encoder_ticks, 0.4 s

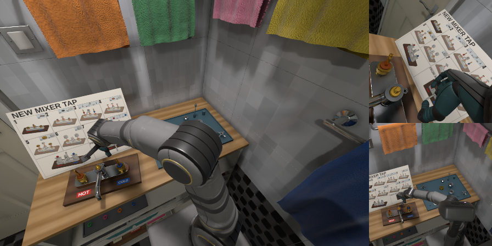R joints -30 13 3 104 -16 27 23, 480 257 117, 0 1 -100, 93 36 1, 21, tips 13 16 91, 14 63 92, 5 36 62. Torso joints 467. Base. Camera 13 123 624, 65 -32 -69, -45 -90 0
1712,2198,2082,3231,1866,2354,2312,21,13,16,91,14,63,92,5,36,62,467,0,0,2048

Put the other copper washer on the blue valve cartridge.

1736,2189,1935,3294,1753,2340,2529,21,13,15,91,14,63,92,5,36,62,467,0,0,2048
